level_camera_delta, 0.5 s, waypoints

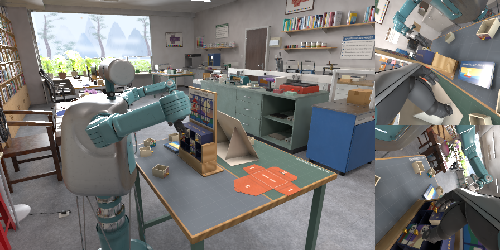R -32 422 1189, 37 91 20, -48 0 88, 68, tips 15 5 125, 21 88 125, 4 88 126. L -53 414 1544, 34 94 6, -16 0 99, 68, tips 15 -5 124, 21 -88 125, 4 -88 125. Base. Camera 628, -1 30 95, 100 3 0

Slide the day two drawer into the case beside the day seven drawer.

R517500510500500500501t500500500i500500500m500500500 L500500500500500500501t500501500i500500500m500500500 B500500500
